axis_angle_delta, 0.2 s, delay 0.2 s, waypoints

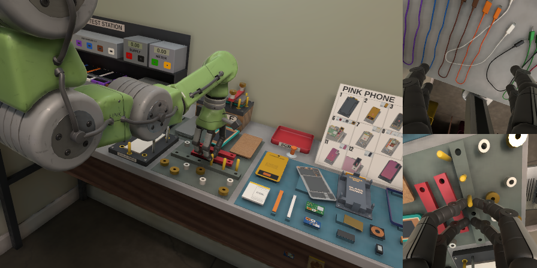R 566 -182 47, 0 0 -100, -100 8 0, 6, tips 18 -11 147, 18 11 147, -18 8 147, -18 -8 147. L 496 480 146, 0 0 -100, 50 -87 0, 126, tips 18 74 147, 18 -74 147, -18 -74 147, -18 74 147. Base. Camera -100 -525 498, 77 43 -46, 54 -84 11

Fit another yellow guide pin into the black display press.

right position: -0.5 0.8 5.0; rotation: -0.01 -0.33 -0.94 0.7; gripper: 0.0; thumb: 0.0 0.9 -0.5; index: 0.0 -1.5 -0.7; middle: 0.0 -1.3 -0.7; ring: 0.0 1.3 -0.7
left position: 0.0 0.0 0.0; rotation: -0.83 -0.39 -0.39 0.3
base: 0.0 0.0 0.0
